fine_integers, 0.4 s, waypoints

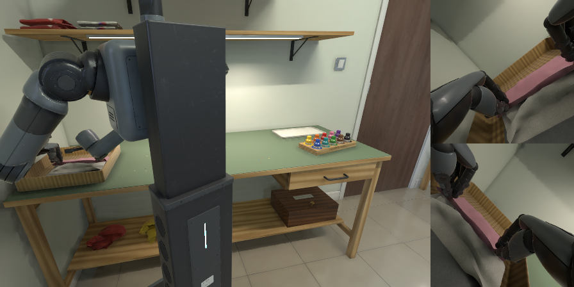R 585 161 50, 32 -14 -94, 92 -18 34, 0, tips 14 38 124, 24 50 125, 6 51 125, -13 47 121. L 661 323 51, 32 -15 -93, -85 39 -36, 0, tips 16 -40 124, 24 -52 125, 6 -51 125, -13 -48 121. Base. Camera -572 245 489, 76 -54 -36, -59 -81 -2
58454,16061,4968,21827,17792,2231,0,1423,3803,12394,2373,5009,12483,560,5089,12532,-1258,4714,12088,66071,32266,5100,-15757,24546,-4569,0,1601,-3997,12398,2386,-5153,12505,560,-5063,12489,-1264,-4791,12083,0,0,0

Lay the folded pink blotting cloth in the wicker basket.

58454,16061,4968,21863,17838,2185,560,1724,3270,12237,2525,6181,12539,560,6535,12511,-1416,6365,12198,66108,32367,5100,-15811,24623,-4508,588,1753,-3252,12242,2538,-6320,12455,560,-6333,12433,-1419,-6398,12146,1,0,-2
